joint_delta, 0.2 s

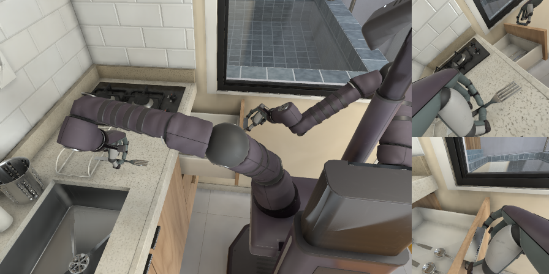R joints -5 51 44 133 -138 50 167, 412 265 186, -2 64 -77, 100 1 -2, 35, tips 16 7 139, 15 76 135, 7 38 65, -9 36 57, -23 36 52. L joints 3 -33 -66 84 0 81 -80, 0 669 343, 0 0 -100, -100 1 0, 0, tips 17 -30 122, 17 -50 123, 7 -37 66, -9 -37 57, -22 -35 52. Torso joints 380. Camera -511 302 983, 71 12 -69, 14 -99 -2

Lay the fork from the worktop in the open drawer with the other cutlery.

R500497502502501505503485t504523498i501480495m500500500r500500500l500500500 L583522604557533470536501t501494497i501507496m500500500r500501500l500501500
